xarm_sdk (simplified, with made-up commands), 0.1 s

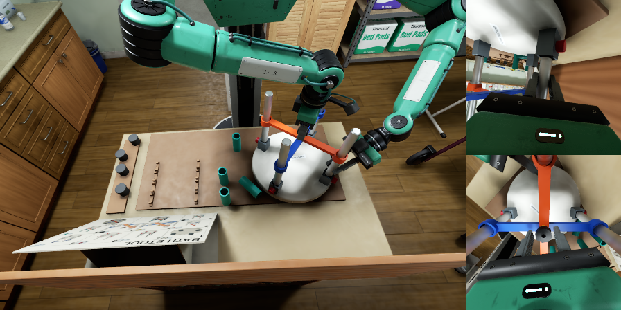R 501 113 224, 0 -1 -100, 86 -51 1, 43. L 585 205 129, 26 -83 -50, 95 30 0, 23. Base. Camera 916 -107 766, -54 0 -84, 8 100 -5
right.set_servo_cartesian([500.5, 112.7, 224.0, 179.7, 0.3, 59.2])
right.set_gripper_position(332)
left.set_servo_cartesian([584.6, 204.8, 129.0, -179.7, 60.2, 107.8])
left.set_gripper_position(176)
base.move(0.0, 0.0, 0.0)

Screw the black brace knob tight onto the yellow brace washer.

right.set_servo_cartesian([500.4, 113.0, 224.0, 179.8, -0.1, 59.2])
right.set_gripper_position(309)
left.set_servo_cartesian([584.7, 204.7, 128.8, -179.8, 60.1, 107.8])
left.set_gripper_position(157)
base.move(0.1, 0.1, 0.0)
